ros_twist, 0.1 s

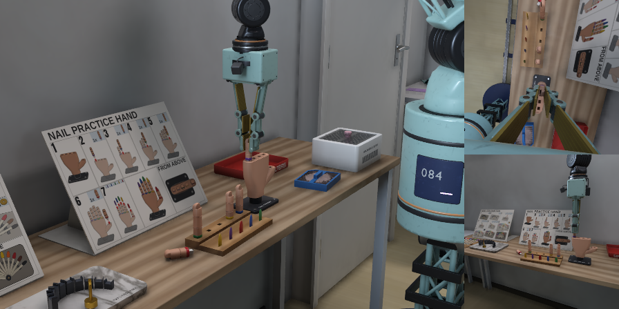R 432 -404 185, 0 0 -100, 1 -100 0, 14. Camera 1794 504 623, -78 -55 -28, -58 82 0

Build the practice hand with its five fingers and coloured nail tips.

twist: {linear: {x: -0.001, y: 0.003, z: -0.027}, angular: {x: 0.00, y: 0.00, z: 0.00}}
gripper: {position: 0.000}
